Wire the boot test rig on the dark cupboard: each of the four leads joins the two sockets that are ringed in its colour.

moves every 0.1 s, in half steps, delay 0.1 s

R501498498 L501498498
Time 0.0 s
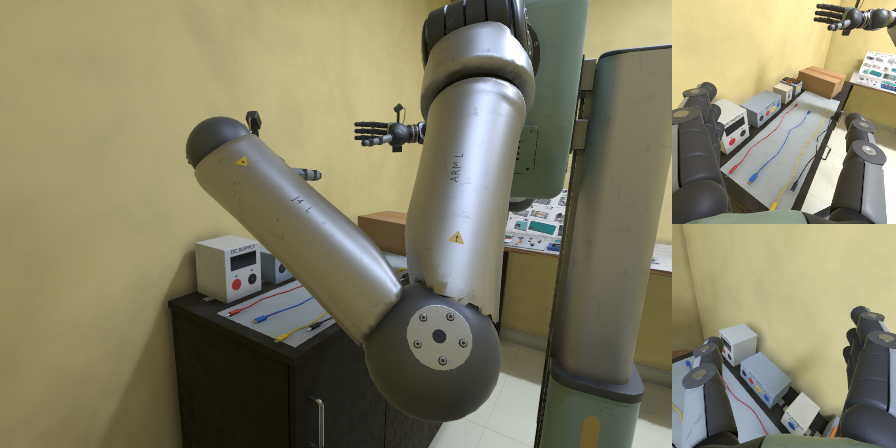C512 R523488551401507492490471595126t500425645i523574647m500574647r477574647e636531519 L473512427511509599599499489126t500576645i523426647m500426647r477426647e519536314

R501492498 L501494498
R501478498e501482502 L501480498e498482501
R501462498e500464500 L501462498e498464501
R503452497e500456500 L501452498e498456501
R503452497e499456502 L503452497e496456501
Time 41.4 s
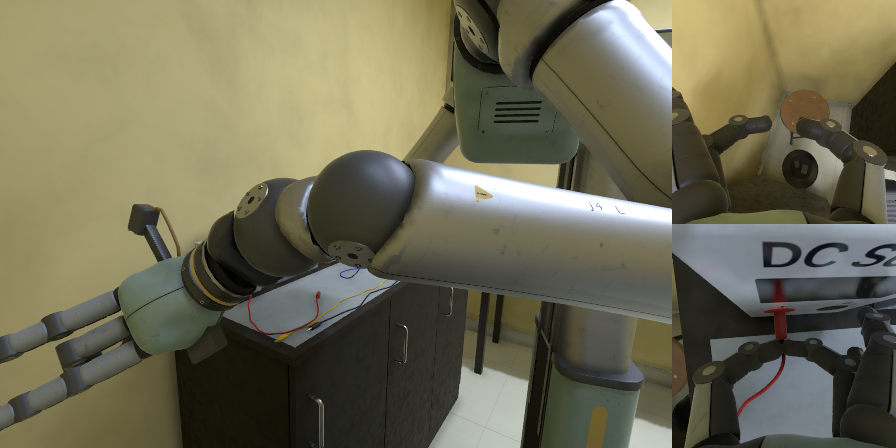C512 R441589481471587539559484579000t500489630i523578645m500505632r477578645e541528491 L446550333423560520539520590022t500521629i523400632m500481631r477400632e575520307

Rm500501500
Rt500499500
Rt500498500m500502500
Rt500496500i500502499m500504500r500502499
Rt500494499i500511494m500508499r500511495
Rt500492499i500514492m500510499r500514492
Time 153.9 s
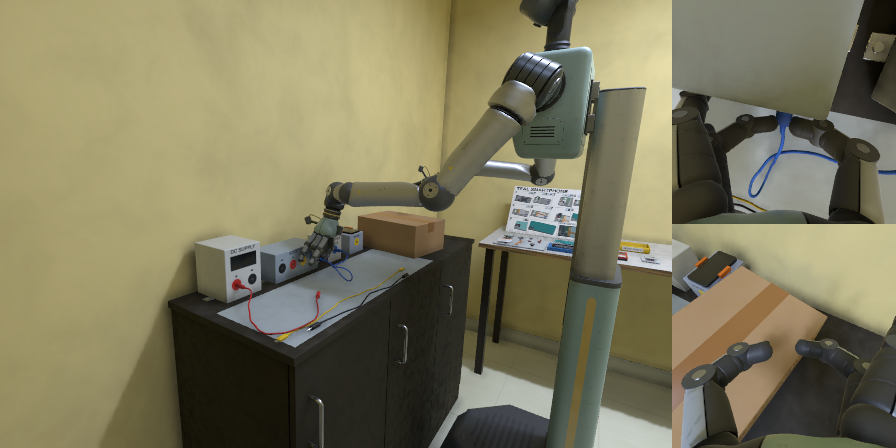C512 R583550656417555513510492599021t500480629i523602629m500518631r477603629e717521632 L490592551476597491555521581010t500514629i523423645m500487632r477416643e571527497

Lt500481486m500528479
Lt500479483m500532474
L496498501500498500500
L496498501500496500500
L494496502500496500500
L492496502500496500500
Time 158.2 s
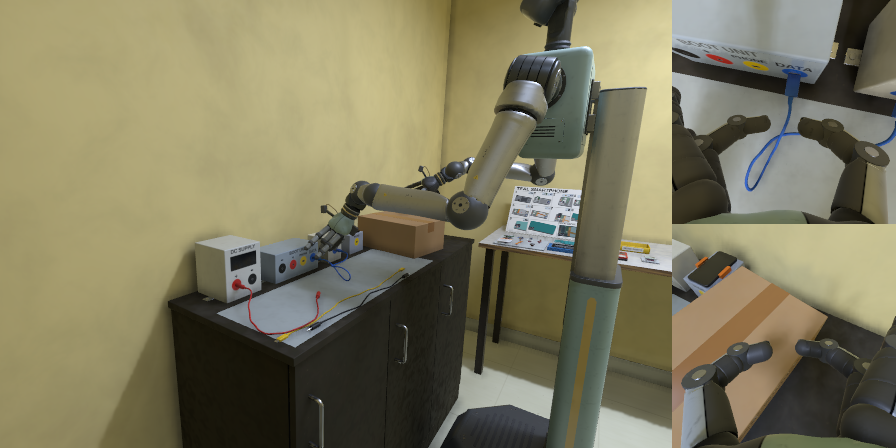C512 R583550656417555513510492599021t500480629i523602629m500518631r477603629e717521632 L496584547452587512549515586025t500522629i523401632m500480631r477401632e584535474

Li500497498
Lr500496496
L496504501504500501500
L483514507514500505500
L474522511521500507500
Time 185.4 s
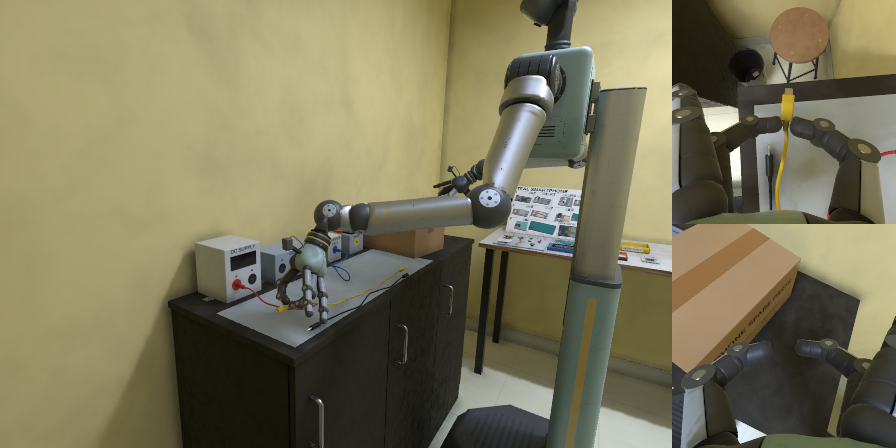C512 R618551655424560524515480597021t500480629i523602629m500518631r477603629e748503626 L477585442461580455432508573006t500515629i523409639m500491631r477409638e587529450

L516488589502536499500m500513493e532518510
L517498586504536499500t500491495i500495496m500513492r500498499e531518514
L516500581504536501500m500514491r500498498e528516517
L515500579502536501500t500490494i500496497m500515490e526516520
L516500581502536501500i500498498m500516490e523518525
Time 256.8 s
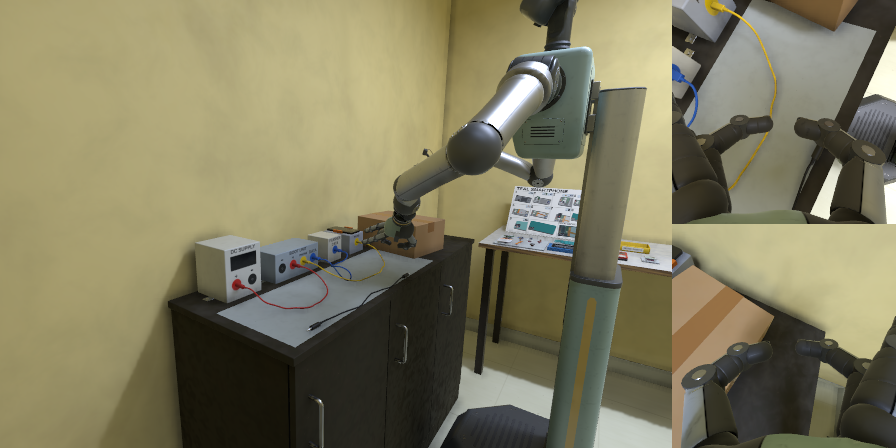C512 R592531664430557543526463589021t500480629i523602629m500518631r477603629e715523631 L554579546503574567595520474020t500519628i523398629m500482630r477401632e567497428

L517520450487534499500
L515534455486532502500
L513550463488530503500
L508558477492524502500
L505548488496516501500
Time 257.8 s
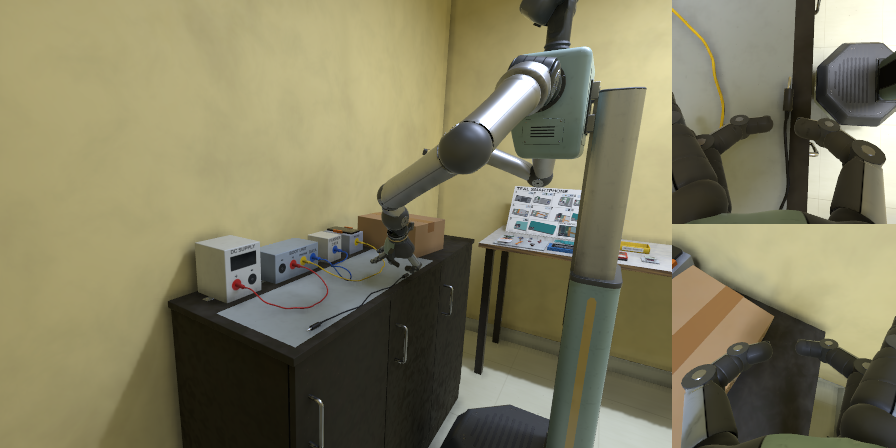C512 R592531663430557543526463589021t500480629i523602629m500518631r477603629e715523631 L558593531524582552578516439020t500519628i523398629m500482630r477401632e564498432

hold
L502498501
hold
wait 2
L502522506500502500500
L503544510500504500500
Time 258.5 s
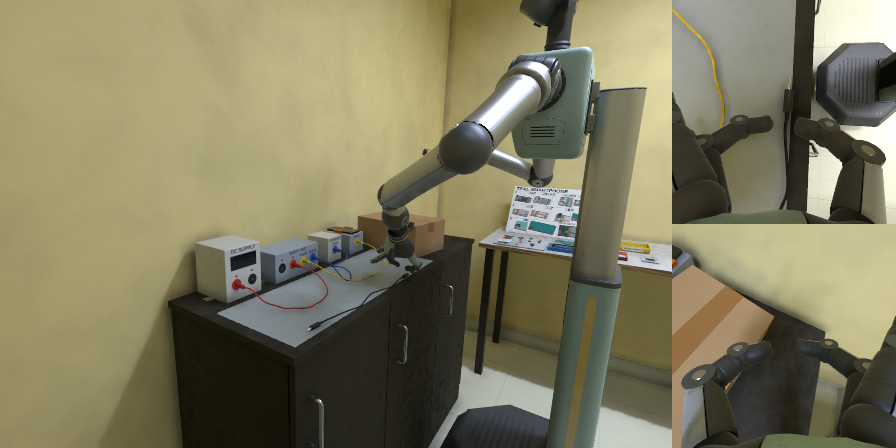C512 R592531663430557543526463589021t500480629i523602629m500518631r477603629e715523631 L558593531524582552578516439020t500519628i523398629m500482630r477401632e565499433

L504542507
L501526502
L502512499
hold
L502502499t500501501
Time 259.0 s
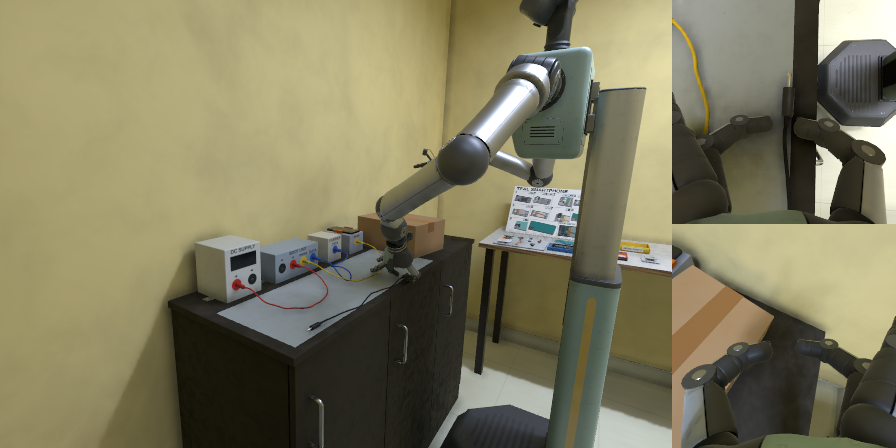C512 R592531664430557543526463589021t500480629i523602629m500518631r477603629e715523631 L558601533525582551577515438019t500519628i523398629m500482630r477401632e565503436

hold
Lt500501502
Lt500502502
L500504500
Lt500502502
Lt500502503
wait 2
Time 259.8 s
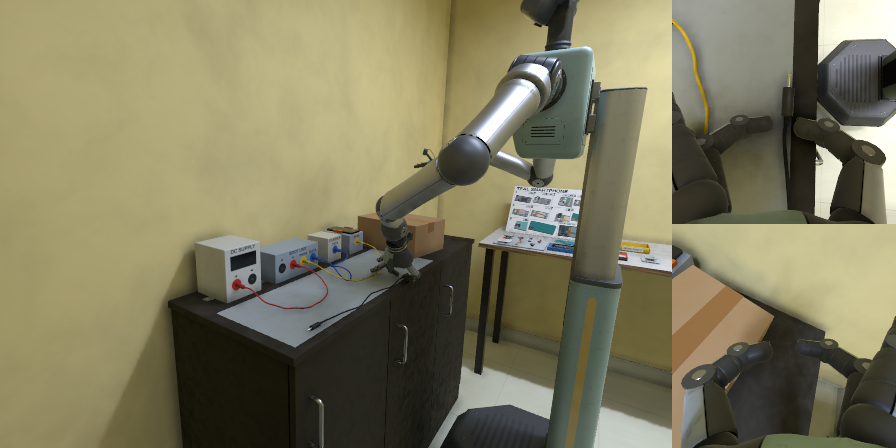C512 R592531664430557543526463589021t500480629i523602629m500518631r477603629e715523631 L558601533525582551577515438019t500519628i523398629m500482630r477401632e565504436

Lt500498501m500503500r500497497
Lt500496501m500505500
Lm500505500
Lt500497501m500505500
Lt500498501m500505500
Lt500498501m500505500
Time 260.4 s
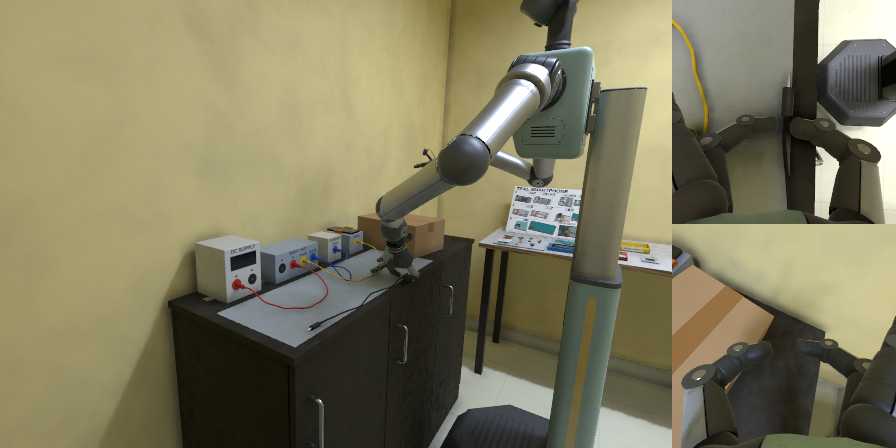C512 R592531664430557543526463589021t500480629i523602629m500518631r477603629e715523631 L559601533525582551577515438009t500515628i523398629m500488631r477401633e565504436

Lt500498501m500505500
Lt500497501m500505500
Lt500497501m500504500
Lt500499501m500501500
Li500501501m500504498r500497497
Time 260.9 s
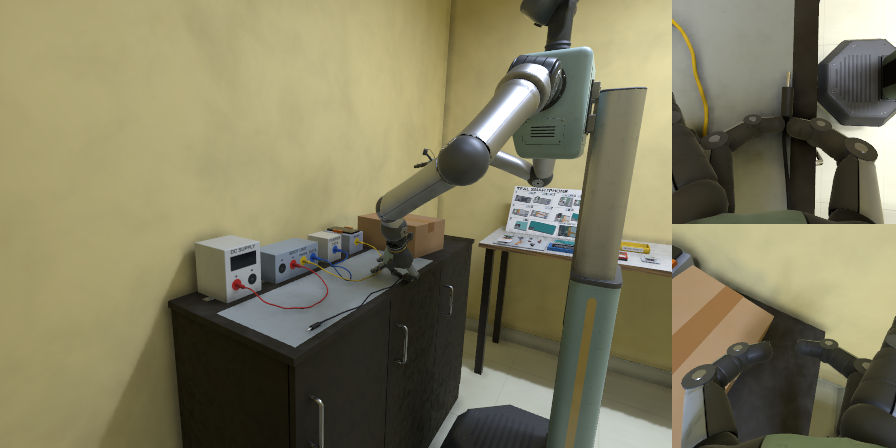C512 R592531664430557543526463589021t500480629i523602629m500518631r477603629e715523631 L558601533525582551577515438001t500512628i523398629m500493631r477401633e565504436

Lt500498499i500505504m500507496r500500499
Li500506505r500503502
Li500506505r500503503
Li500506505r500502501
Li500506505r500501501
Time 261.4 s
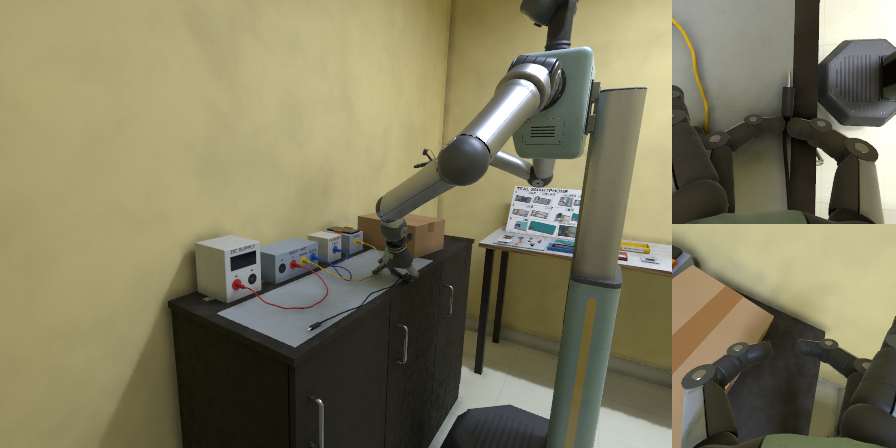C512 R592531664430557543526463589021t500480629i523602629m500518631r477603629e715523631 L558601533525582551577515438001t500512628i523404634m500494631r477407637e565504436

Lr500503502
L502500499t500493496i500501500m500514491
L502492499t500486491i500499499m500523481r500501500
L502484499t500480486i500501500m500530471r500502501
L502480499t500481486i500506504m500529473r500505503
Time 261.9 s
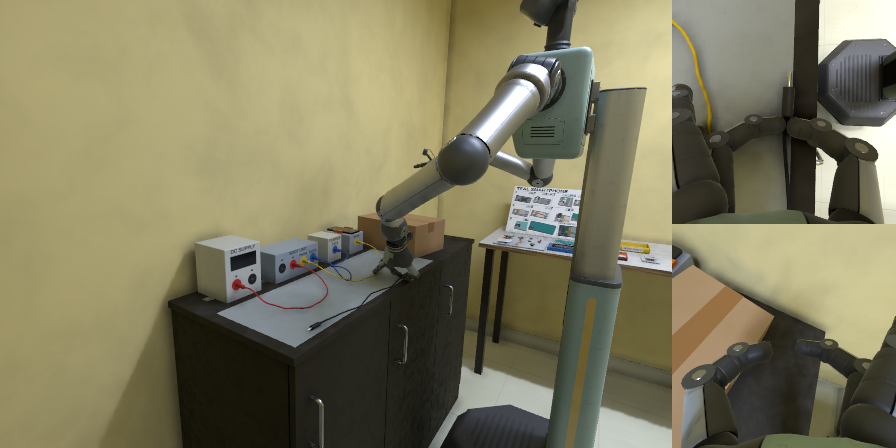C512 R592531664430557543526463589021t500480629i523602629m500518631r477603629e715523631 L558601533525582551577515438000t500512628i523408638m500494631r477409638e565503436

L504472499500496500500t500484489i500507504m500526478r500507504
L503460497500490500500t500487492i500507504m500523483r500507504
L497442497500482500500t500490494i500507504m500518487r500507504
L486424494502472499500i500507503r500507503e495444466
L467426486502466499500i500505502m500518487r500505502
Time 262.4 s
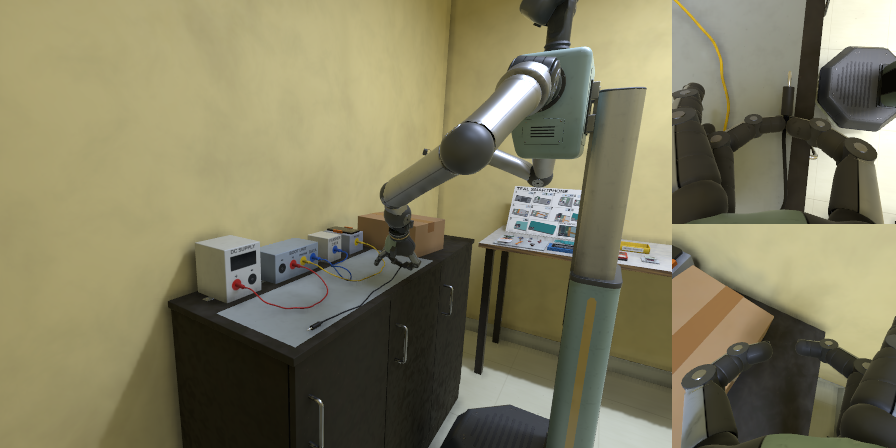C512 R592531664430557543526463589021t500480629i523602629m500518631r477603629e715523631 L557590533519582553583515446000t500511629i523418643m500494632r477418643e565498431

L449450481500464500500
L454474484500472500500i500502501r500501501
L475488490502486499500
hold
L502500499500500500500
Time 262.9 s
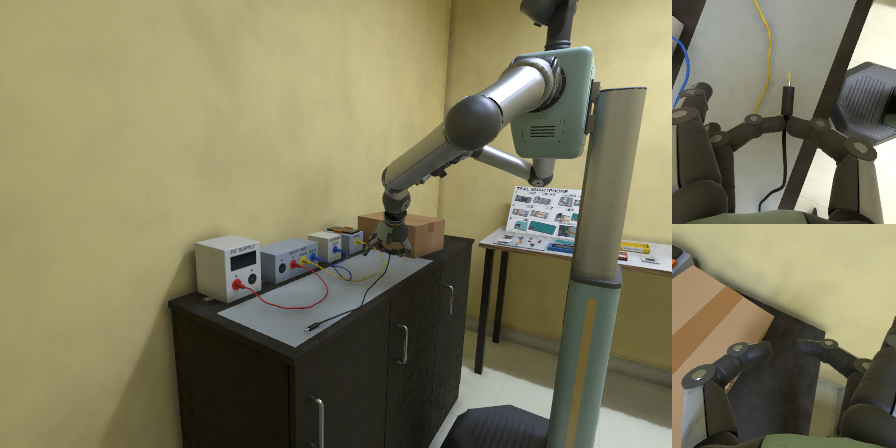C512 R592531663430557543526463589021t500480629i523602629m500518631r477603629e715523631 L547580529507582557593515467000t500511629i523423645m500494632r477422645e565486425

hold
L502498499
L486498494500492500500
L458498484500476500500
L440498479500466500500
L436498478500464500500
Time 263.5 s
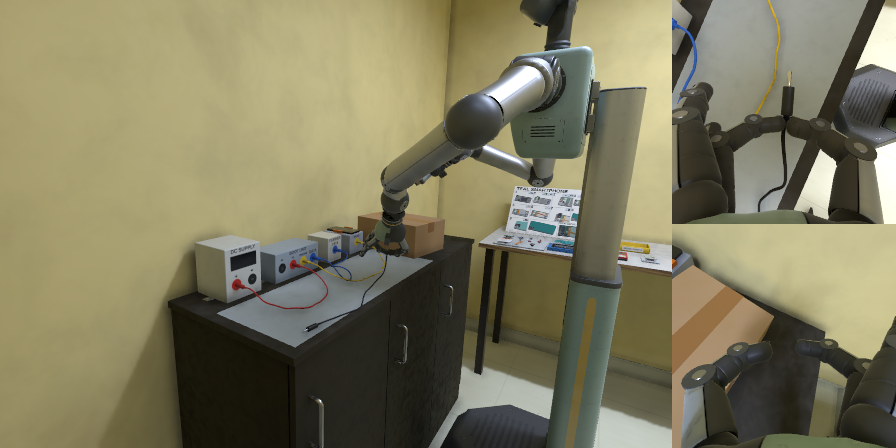C512 R592531664430557543526463589021t500480629i523602629m500518631r477603629e715523631 L543580528503582557595515474000t500511629i523423646m500494632r477422646e565485424

L438498479500464500500
L438496479501462502500
L440498479501462502500
L442498478500464500500
L439496481500464500500
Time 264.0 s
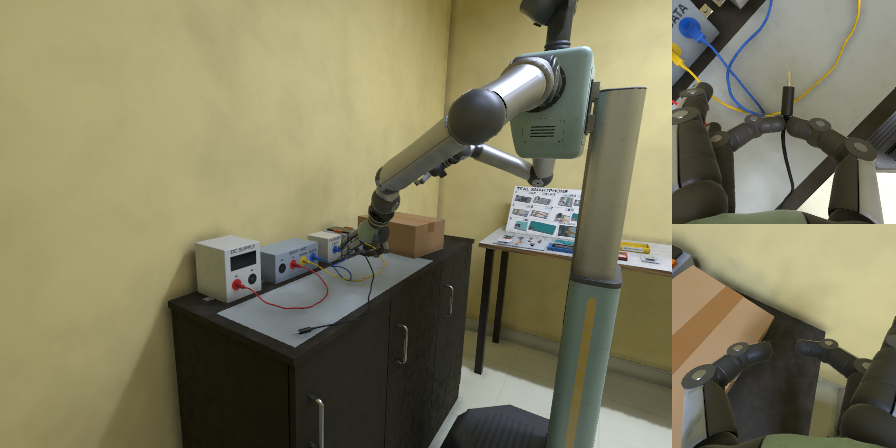C512 R592531663430557543526463589021t500480629i523602629m500518631r477603629e715523631 L525580523483582554599515508000t500511629i523423646m500494632r477422646e565484423

L439496481500464500500
L438498479500462500500
L438498479501462502500
L437498480499464502500
L434496479498464501500
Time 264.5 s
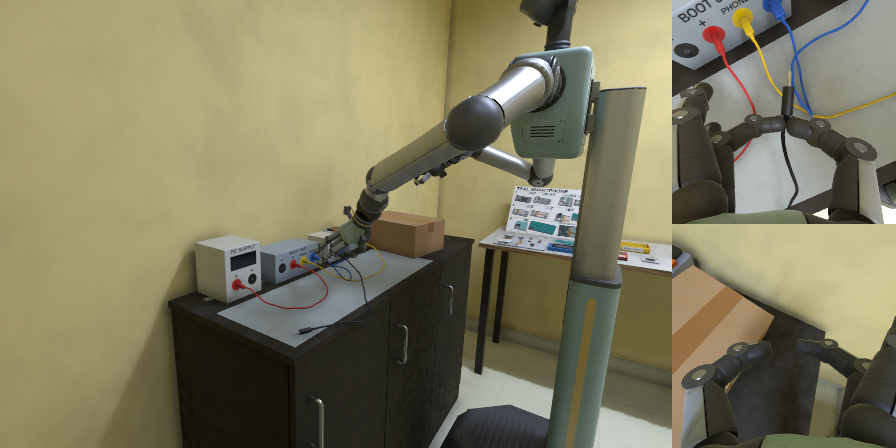C512 R592531663430557543526463589021t500480629i523602629m500518631r477603629e715523631 L507580517466583545590515542000t500511629i523423646m500494632r477422646e565487425

L432496479500464500500
L430502478500464500500
L425512483500464500500e486538539
L421528492501464502500
L432542502499468502500t500488493i500499500m500520486r500499499
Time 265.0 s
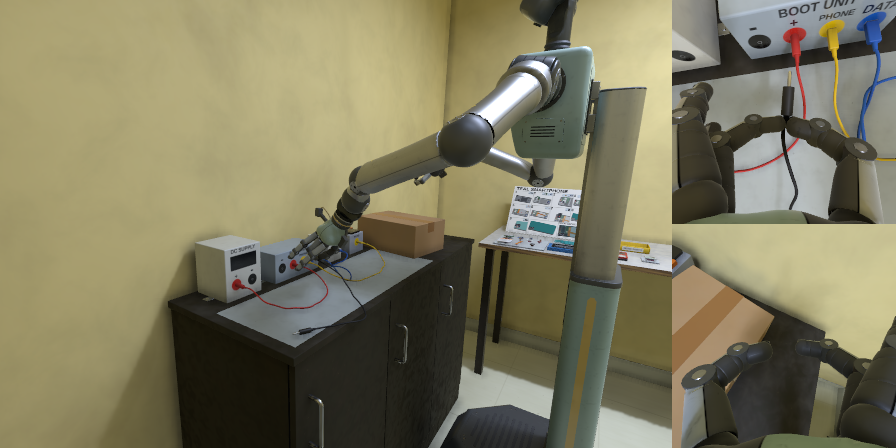C512 R592531663430557543526463589021t500480629i523602629m500518631r477603629e715523631 L487582512453583530571514569000t500511629i523423646m500494632r477422646e563495432

L455548510498480501500t500486491m500523482
L476534511498490501500t500484489m500526479r500500499
L493514506t500482487m500528475
L502502499501498502500r500501500
L504498499t500486490i500501500m500524481r500503502
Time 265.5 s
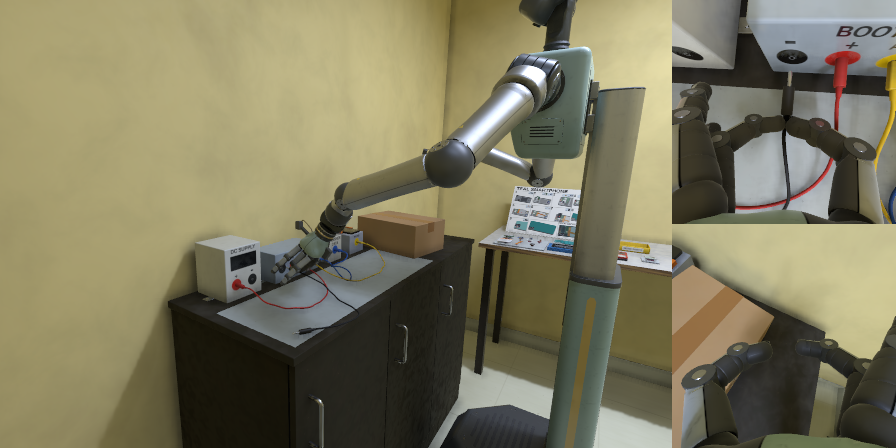C512 R592531664430557543526463589021t500480629i523602629m500518631r477603629e715523631 L475592514449583521558515580000t500511629i523422645m500494633r477423645e561506444

Lt500489493m500519486
Lr500501501
L500498500i500501500
L497500503497500497500r500498499
L493502506496498493500
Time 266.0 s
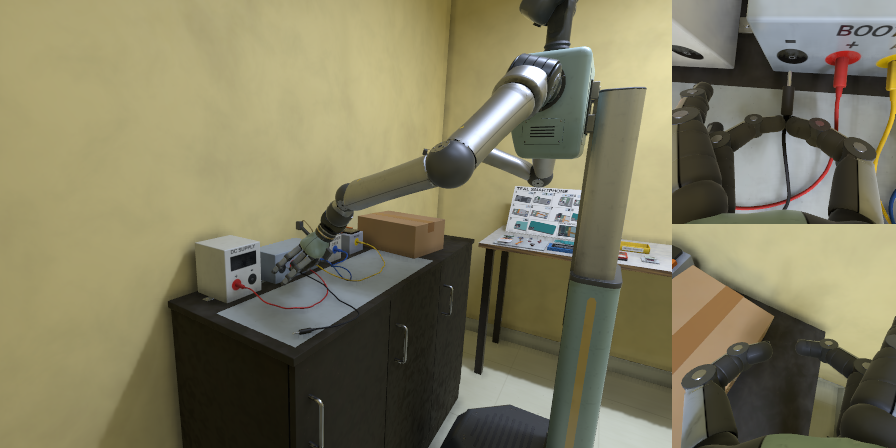C512 R592531664430557543526463589021t500480629i523602629m500518631r477603629e715523631 L475592514448583521558515580000t500511629i523423646m500494633r477425646e561506444

L492500508494498493500i500499499
L492500508495498495500
L495498505497498497500
hold
hold
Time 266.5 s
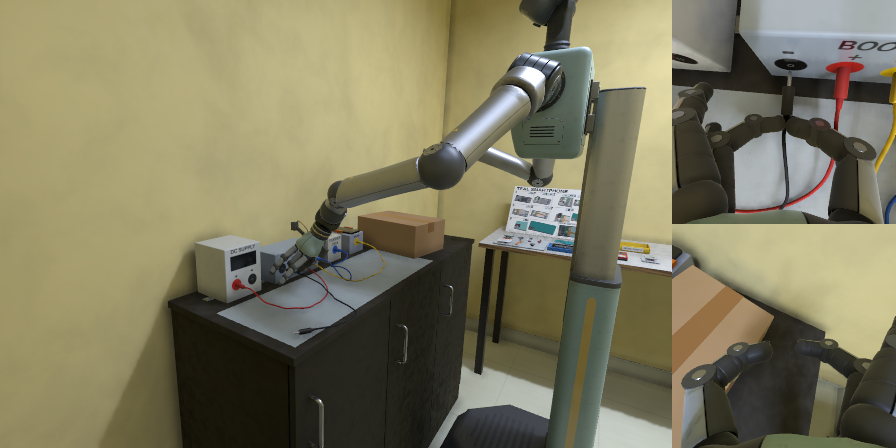C512 R592531664430557543526463589021t500480629i523602629m500518631r477603629e715523631 L473593516452586517557516580000t500511629i523423645m500494633r477423645e559507450

L504498499
hold
hold
hold
L504498501
hold
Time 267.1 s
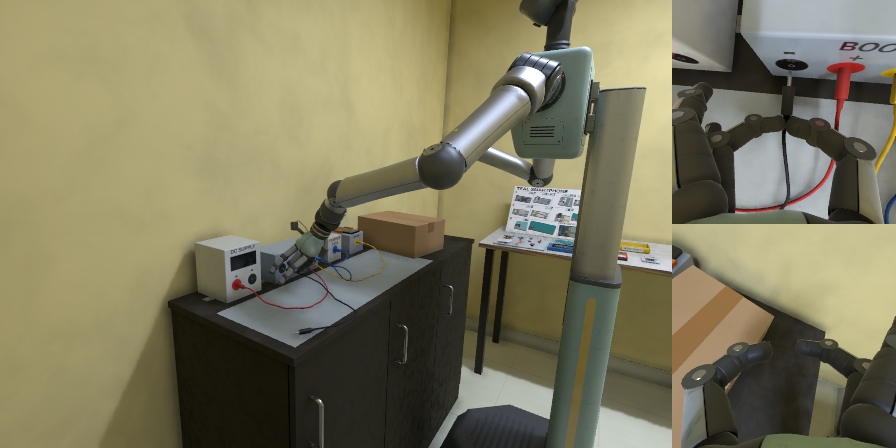C512 R592531664430557543526463589021t500480629i523602629m500518631r477603629e715523631 L473593516452586517557516581000t500511629i523423645m500494633r477423645e559507450

hold
L502496499
hold
L500496500
L499496502
L497496503
L497498503
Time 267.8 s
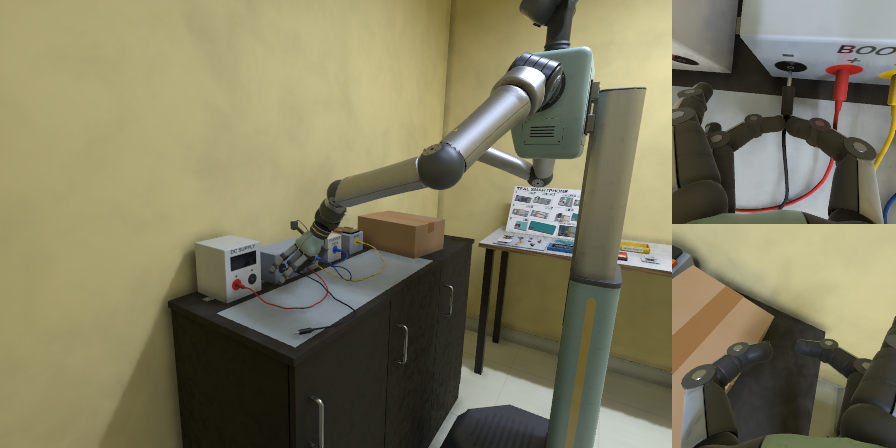C512 R592531663430557543526463589021t500480629i523602629m500518631r477603629e715523631 L472592516452586517557516581000t500511629i523423645m500494633r477423645e559507450

L497498505
L495498505
hold
hold
L500496500
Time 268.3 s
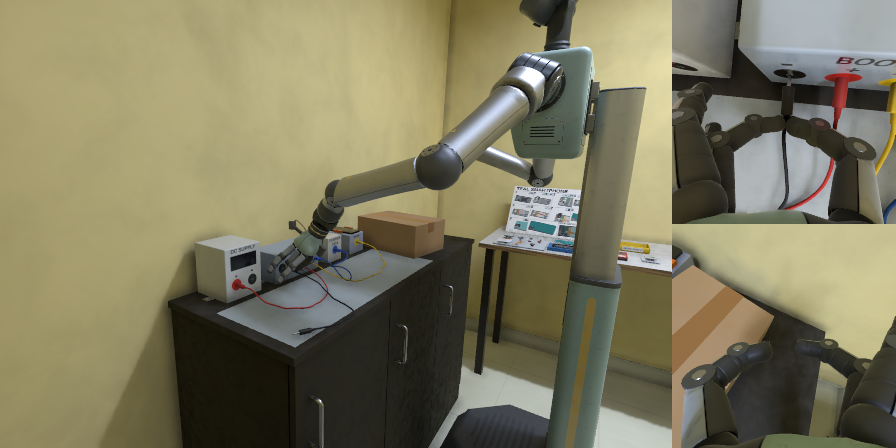C512 R592531663430557543526463589021t500480629i523602629m500518631r477603629e715523631 L471592517452586517557516581000t500511629i523423645m500494633r477423645e558508452

hold
hold
L499498502
L495498505t500488492i500499500m500521484
L493496506t500486490m500524481
L491496506t500484489m500526478
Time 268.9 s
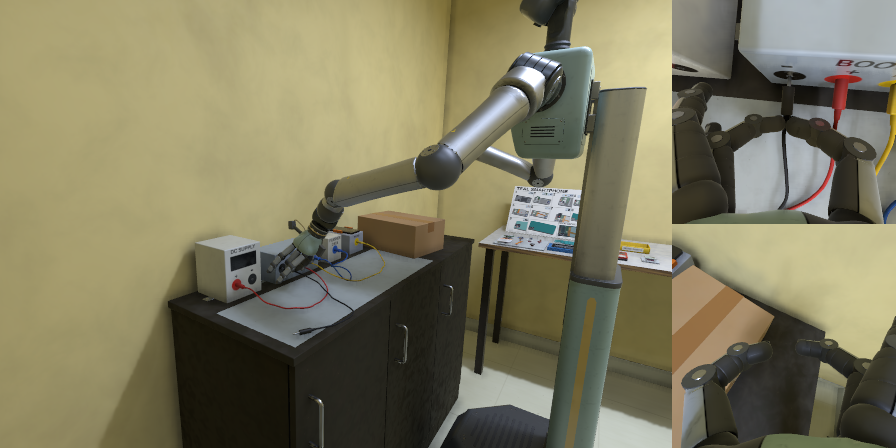C512 R592531663430557543526463589021t500480629i523602629m500518631r477603629e715523631 L471592517452586517557516581000t500511629i523423645m500494633r477423645e558508453

L490496509t500482487m500529475
L492498508t500480485m500531471
L490496509t500479483m500533467
L488494509
L485494512
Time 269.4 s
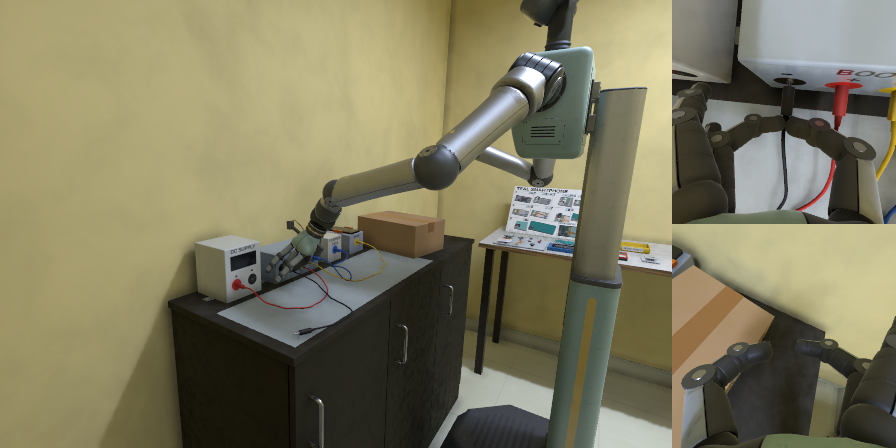C512 R592531663430557543526463589021t500480629i523602629m500518631r477603629e715523631 L469592518453587516557516580000t500511629i523422645m500493633r477423645e557508455

L483496515
hold
hold
hold
L495496505
L499496502
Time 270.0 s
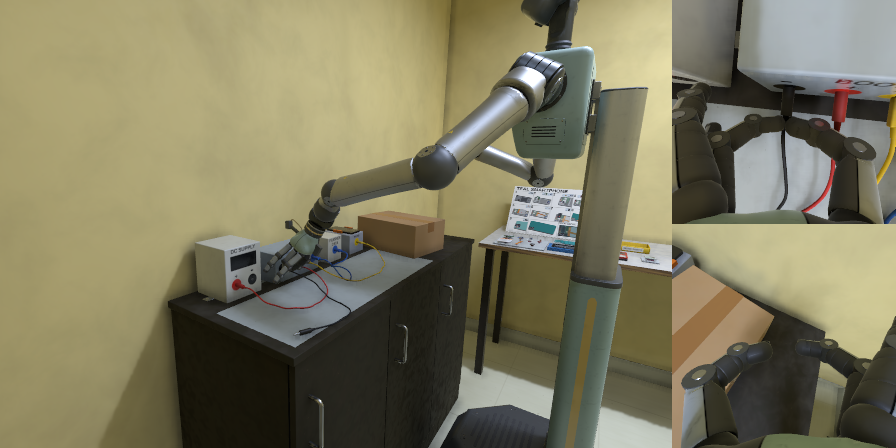C512 R592531663430557543526463589021t500480629i523602629m500518631r477603629e715523631 L468592519453587516557516580000t500511629i523422645m500493632r477423645e556508456

L502496501
L502496501
L502496501
hold
L502498501
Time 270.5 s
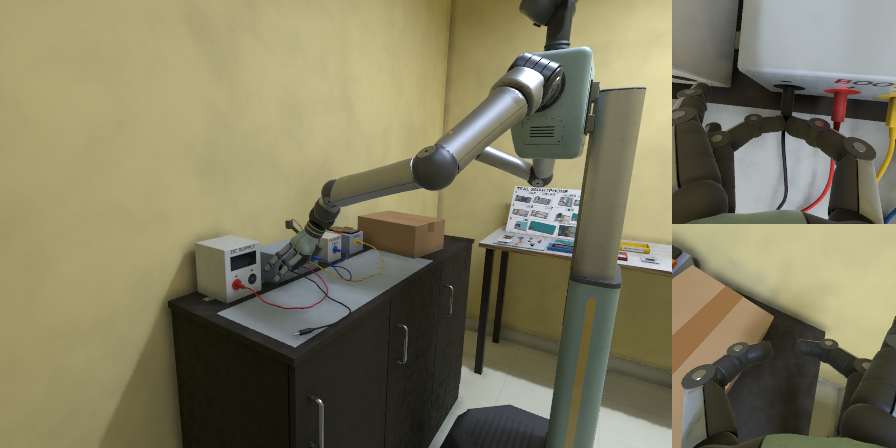C512 R592531664430557543526463589021t500480629i523602629m500518631r477603629e715523631 L469592519452586517557516581000t500511629i523422645m500494632r477423645e557508455

hold
Lm500533468
Lt500485489i500494497m500525478r500493497
Lt500498497i500486492m500506492r500484491
Lt500508501i500481489m500491498r500477485
Lt500510501i500485491m500488498r500483488
Lt500510501i500489491m500487501r500489491
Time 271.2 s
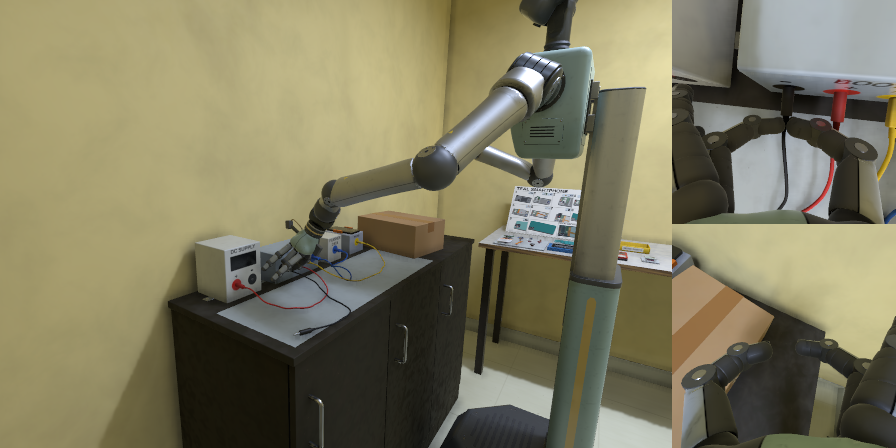C512 R592531663430557543526463589021t500480629i523602629m500518631r477603629e715523631 L469592519452586517557516581005t500513629i523405636m500491629r477404635e557508455

Lt500505500i500494495m500494501
Lt500501499r500498498
L505494495
L518476481501498502500
L529460463502494506500e529502448
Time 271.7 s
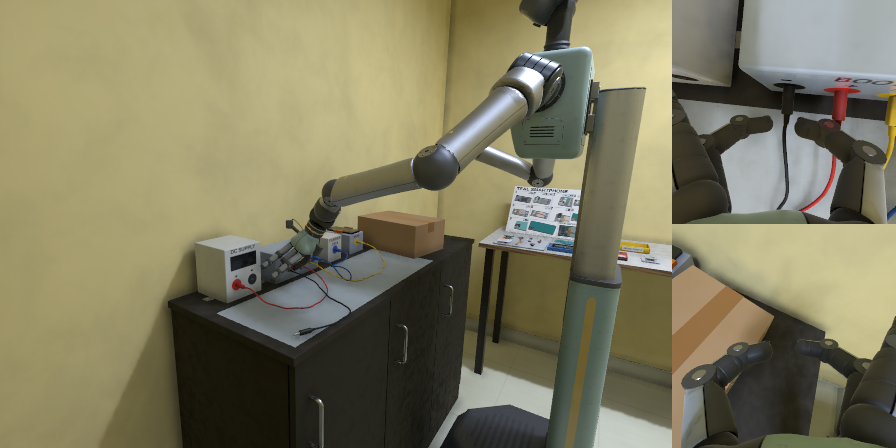C512 R592531664430557543526463589021t500480629i523602629m500518631r477603629e715523631 L469592518452586517557516581020t500519628i523398630m500482631r477398629e557508455

L536458441504484514500e556514433
L538466425505476519500e574520428
L532476421504470522500e576520438
L528486422503468520500e570520454
L525492423503466518500e567522465
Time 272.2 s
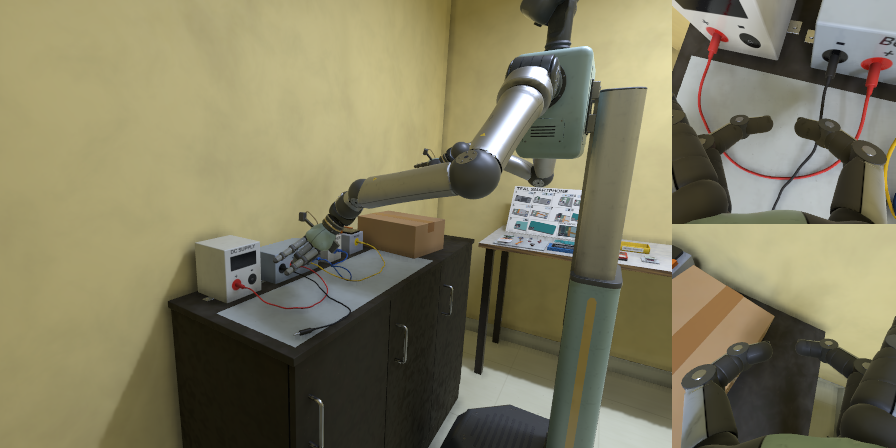C512 R592531663430557543526463589021t500480629i523602629m500518631r477603629e715523630 L477583500438578509537520591020t500519628i523398629m500482631r477398629e572511437

L523494425500464516500e561524479
L525494425499462513500e557526489
L525494423500462508500e541516491
L524496421500460506500
L521492426501462504500e524508496
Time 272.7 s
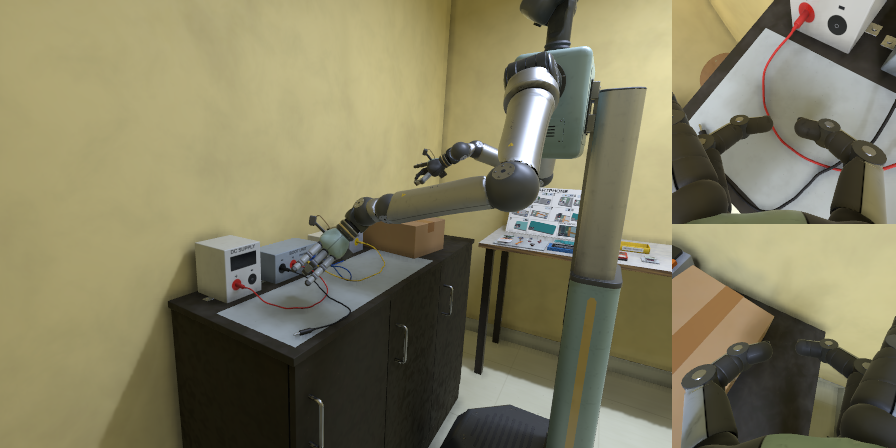C512 R592531664430557543526463589021t500480629i523602629m500518631r477603629e715523631 L482581479430570486503522598020t500519628i523397629m500482631r477398629e588516430

L521494424502462499500e533522506
L522496421503462495500
L522496419504462493500
L522502419506464492500
L520520420509466489500
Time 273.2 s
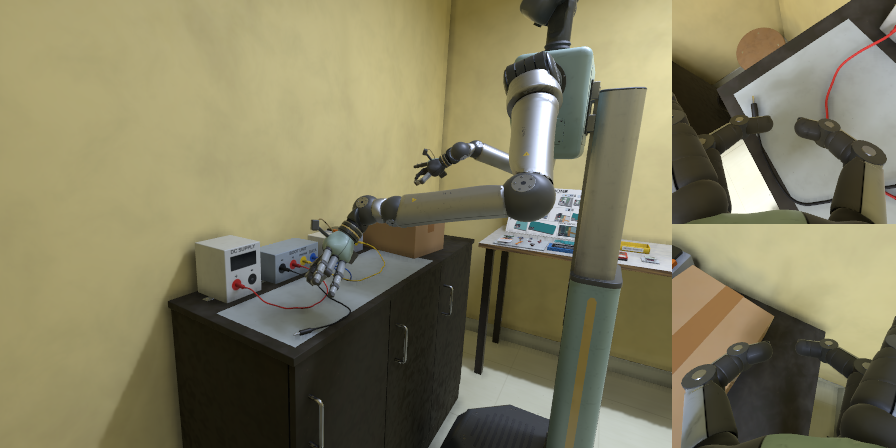C512 R592531663430557543526463589021t500480629i523602629m500518631r477603629e715523631 L488580457442573465469520593020t500519628i523397629m500482631r477398629e597521431

L517540427511468489500
L512556451508474492500
L507562473505482496500e485506514
L503540489502490499500e486498504
hold
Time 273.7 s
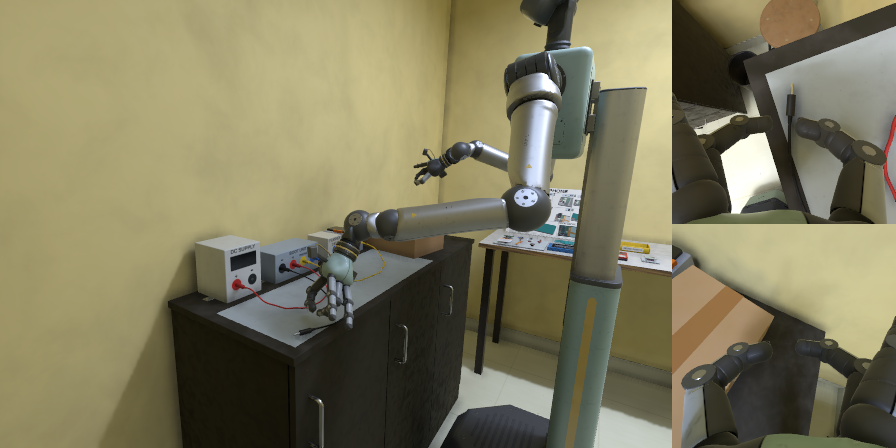C512 R592531664430557543526463589021t500480629i523602629m500518631r477603629e715523631 L491593443457580459449516585020t500519628i523397629m500482631r477398629e600528439

hold
hold
hold
L500524500500504500500
L498548499500508500500
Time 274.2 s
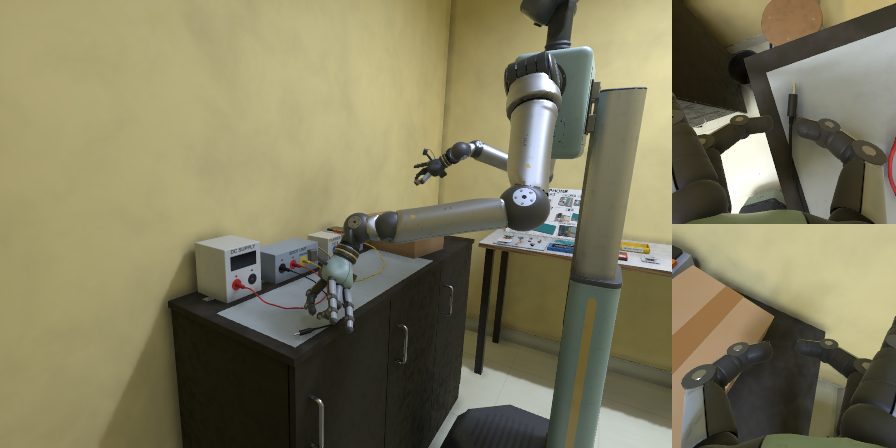C512 R592531663430557543526463589021t500480629i523602629m500518631r477603629e715523631 L491596443456580459449516585020t500519628i523397629m500482631r477398629e599528439

L498546499
L500528500
L502512501
hold
Lt500501502
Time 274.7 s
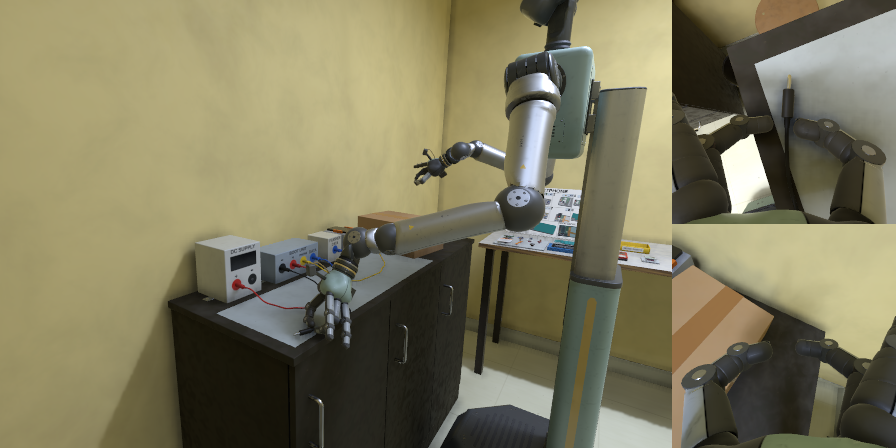C512 R592531664430557543526463589021t500480629i523602629m500518631r477603629e715523631 L490602443455580460451516586019t500518627i523397629m500482631r477398629e598528440

hold
Lt500500502m500502500
Lt500496502m500505500
Lt500497501m500505500
Lt500497501m500505500
Lt500497501m500505500
Lm500505500
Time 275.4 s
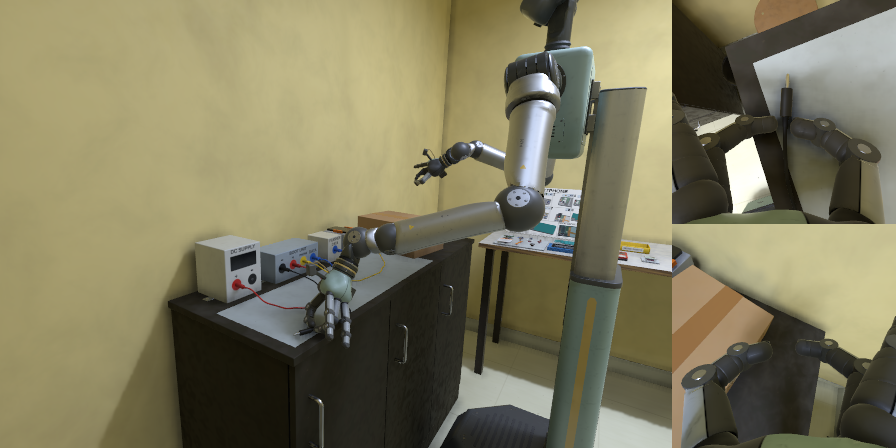C512 R592531664430557543526463589021t500480629i523602629m500518631r477603629e715523631 L490602443455580460451515586010t500515628i523397629m500487631r477398629e598528440

Lt500497501m500505500
Lt500497501m500505500
Lt500497501m500505500
Lt500499501m500501500
Lt500499499i500501500m500504498r500501501
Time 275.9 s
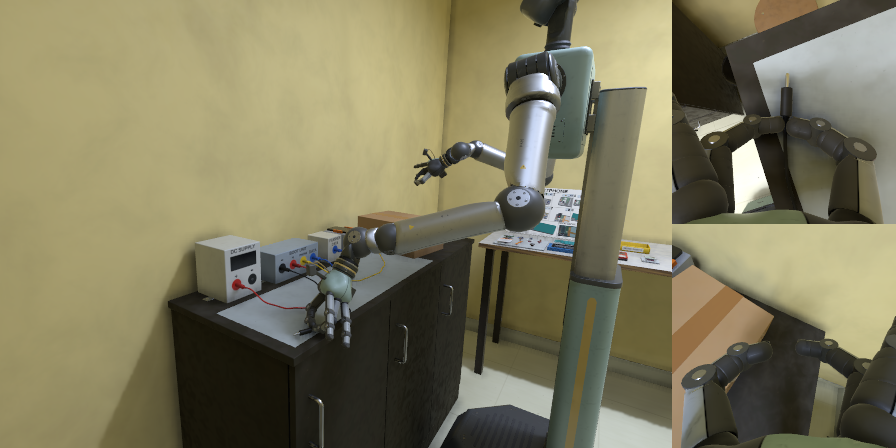C512 R592531664430557543526463589021t500480629i523602629m500518631r477603629e715523631 L490602443455580460451515586001t500511629i523397629m500493631r477398629e598528440

Lt500497498i500504503m500507496r500505504
Li500506505r500506505
Li500506505r500506505
Li500506505r500506505
Li500507505r500507505
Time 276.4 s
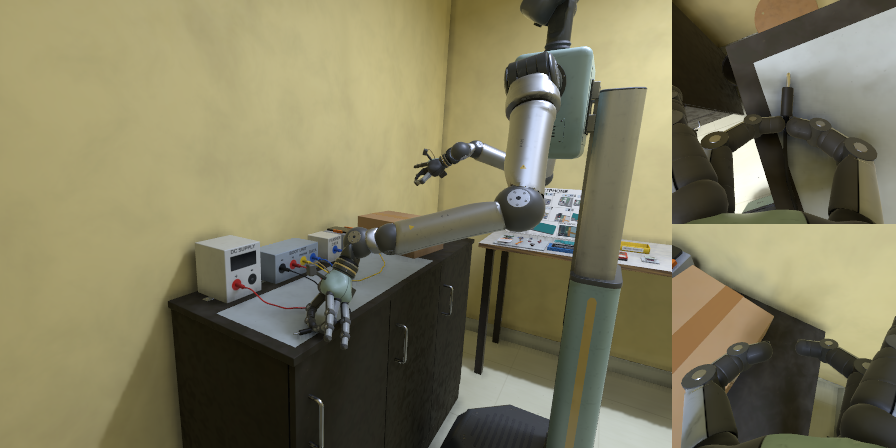C512 R592531664430557543526463589021t500480629i523602629m500518631r477603629e715523631 L490602443455580460451515586000t500511629i523403634m500493631r477403634e598528440

Li500507504r500507504
Lt500495497i500505503m500509494r500506504
L503498497t500489493i500504502m500519486r500504503
L503490497t500482487i500504502m500528476r500504502
L503482497t500481486i500506504m500529474r500505503
